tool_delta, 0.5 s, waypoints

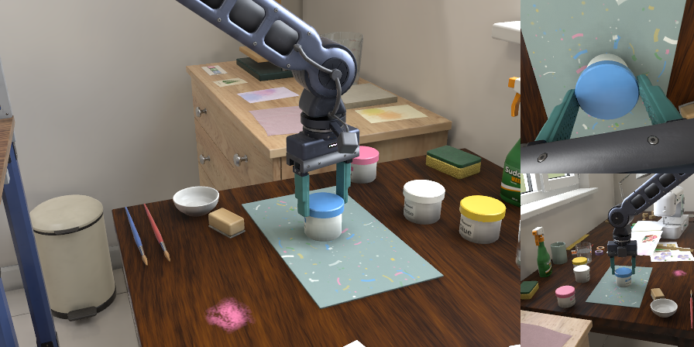R 89 424 838, 1 100 0, -85 1 -53, 68. Camera 486, -1 40 91, 100 3 0

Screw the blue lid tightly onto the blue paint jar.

R499502520499500543490
